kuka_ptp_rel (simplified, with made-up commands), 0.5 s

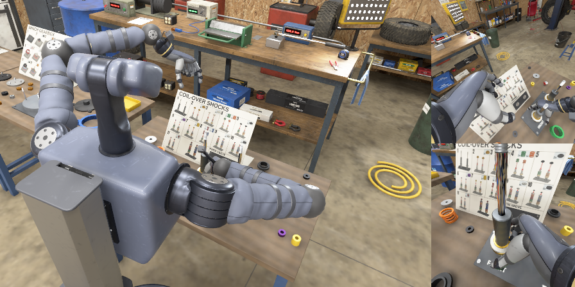R joints 62 45 -93 119 19 -49 111, 484 -30 843, 2 58 -82, 100 -4 -1, 61, tips 13 -3 124, 14 103 124, 6 44 70, -10 40 60, -21 40 54. L joints 123 38 -109 84 131 -53 17, 581 82 1181, -22 -39 -89, -87 50 0, 47, tips 15 -4 124, 15 -89 125, 6 -43 74, -10 -40 66, -21 -39 59. Torso joints 671. Base. Camera -372 -400 1687, 75 29 -60, 39 -92 5

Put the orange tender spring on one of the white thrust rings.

R: PTP_REL {A1 0.14, A2 0.05, A3 0.05, A4 0.14, A5 0.19, A6 -0.12, A7 -0.06}
R: GRIP(68.8)
R: SET_thumb({thumb_x 2.6, thumb_y 1.1, thumb_z -0.2})
R: SET_index({index_x 0.8, index_y -4.1, index_z 0.3})
R: SET_middle({middle_x 0.0, middle_y -0.5, middle_z 3.3})
R: SET_ring({ring_x 0.2, ring_y 0.1, ring_z 3.4})
R: SET_little({little_x -0.5, little_y -0.1, little_z 3.3})
L: PTP_REL {A1 -0.06, A2 0.18, A3 0.06, A4 -0.03, A5 0.00, A6 -0.13, A7 -0.17}
L: GRIP(47.6)
